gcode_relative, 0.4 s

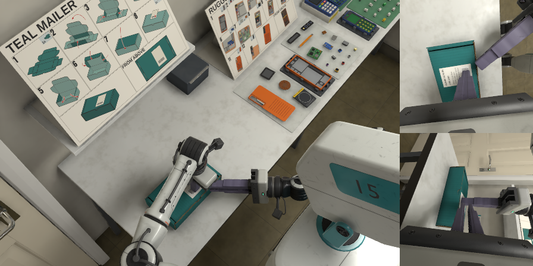R 405 5 906, 78 60 -18, 23 -1 97, 10. L 448 41 890, 0 0 -100, -100 -1 0, 0. Base. Camera 124 371 2100, 32 -35 -88, -74 -68 0

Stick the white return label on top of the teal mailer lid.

T1 G91 G1 X38.4 Y-36.6 Z48.4 A9.9 B2.4 C13.6 S50.1
T2 G91 G1 X-1.1 Y38.4 Z56.9 A0.2 B-0.1 C0.0 S40.0
